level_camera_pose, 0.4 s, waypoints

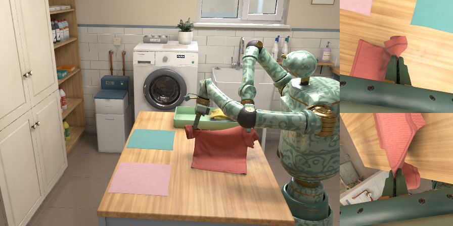R 398 641 1436, -5 77 -64, 6 64 76, 2. L 135 633 1457, -25 96 -14, 6 16 99, 3. Base. Camera 778, 0 36 93, 100 -1 0
R600660609495577436506564576002 L534658614475596486506516599003 B500500500

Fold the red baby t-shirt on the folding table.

R600661610495577436506564576000 L534659615475596485506517598002
